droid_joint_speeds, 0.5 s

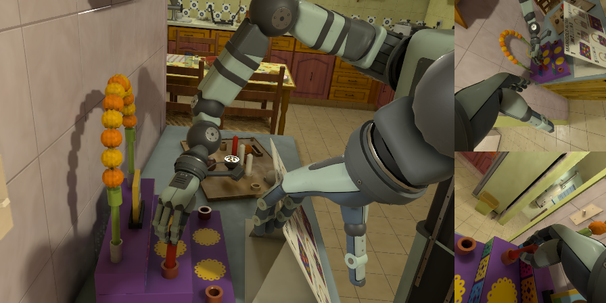R joints 112 3 -11 90 -49 17 -46, 578 -119 164, 20 21 -96, 68 67 29, 10, tips 13 29 104, 18 51 105, 3 53 105, -10 48 102. L joints 141 31 19 85 -1 -52 -79, 547 204 377, 0 0 -100, -28 96 0, 81, tips 13 10 103, 18 -89 104, 3 -89 105, -11 -90 102. Torso joints 822. Base. Camera 770 446 614, -41 -81 -41, -91 41 8

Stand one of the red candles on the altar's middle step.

[0.13, -0.28, 0.01, -0.15, 0.40, -0.43, 0.44, 1.00, 0.000, 0.000, 0.000, 0.000, 0.000, 0.000, 0.000, 0.000, 0.000, 0.000, 0.000, 0.000, 0.00, 0.00, 0.00, 0.00, 0.00, 0.00, 0.00, 0.00, 0.000, 0.000, 0.000, 0.000, 0.000, 0.000, 0.000, 0.000, 0.000, 0.000, 0.000, 0.000, 0.000, 0.000, 0.000, 0.000]
